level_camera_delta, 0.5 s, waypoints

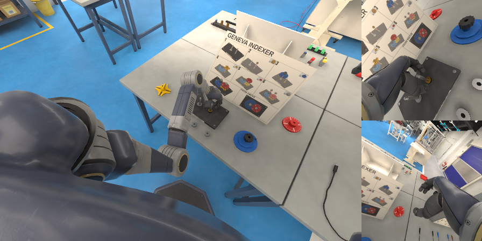R 448 227 300, 16 96 22, 72 -27 64, 52, tips 15 13 124, 24 79 125, 6 81 125, -10 40 66, -21 39 60. L 154 603 431, 0 100 0, -94 0 -34, 35, tips 14 -22 124, 24 -71 125, 6 -72 125, -10 -42 60, -22 -40 55. Camera 661, 0 87 50, 100 0 0

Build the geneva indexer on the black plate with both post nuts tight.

R417624478495541515496t500503500i500500500m500497500r500501500l500500499 L477436514511506496501t500500500i500500500m500500500r500502505l501501505
